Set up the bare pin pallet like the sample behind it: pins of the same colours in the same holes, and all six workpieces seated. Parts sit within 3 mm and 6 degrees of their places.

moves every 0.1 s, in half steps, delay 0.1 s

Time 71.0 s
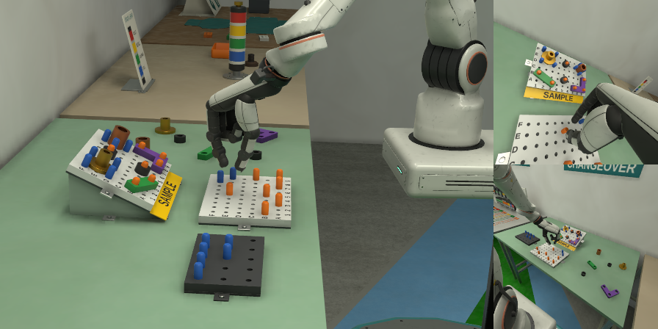C518 R500625641500600501419499558007t521547676i522587678m509562603r486558591l470555583e595505682

R501500390r500499502
R500500387m500500501
R501498390
R501498390
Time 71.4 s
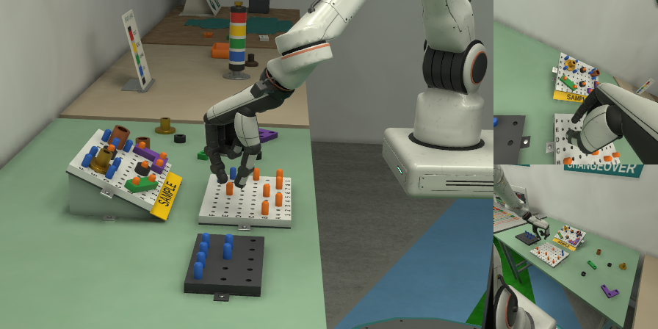C518 R500626616500600501419499558006t521547676i522587678m509562605r486557594l470555585e590512669

R501500390
R501504392
R502508402
R501516419
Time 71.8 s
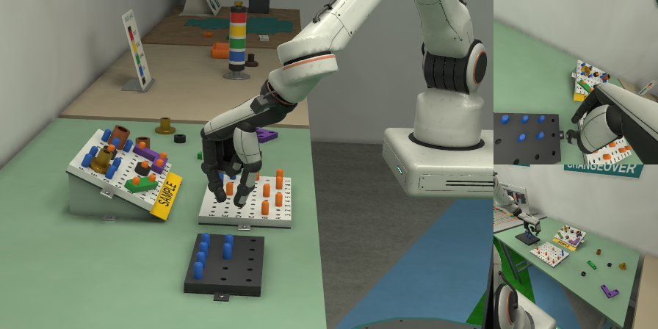C518 R500626588500600501419500558007t521547676i522587678m509562605r486557594l470555585e585527651

R501524448
R499530475
R500518494
hold
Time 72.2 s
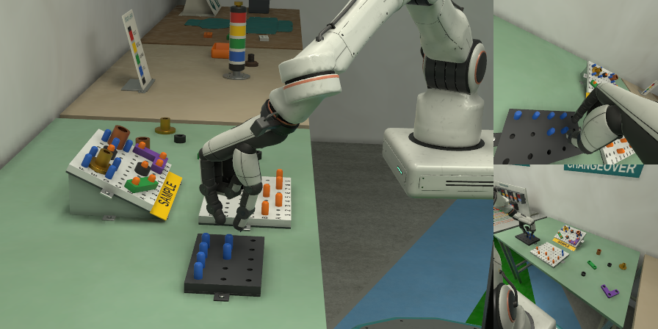C518 R500631578500600501419500558007t521547676i522587678m509562605r486557594l470555585e583534645

hold
hold
R499514502
R499530502t500501500i500497500
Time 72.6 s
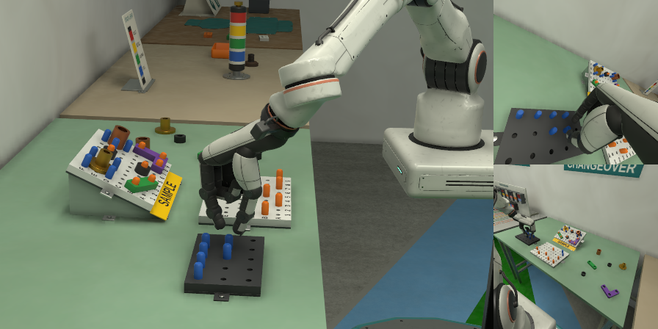C518 R500632578500600500418500558007t521547676i522587678m509562605r486557594l470555585e583534645

R501530502t500504500i501495500
R501518502i501494500
Rt500503500i501494500
Rt500499500i500498499
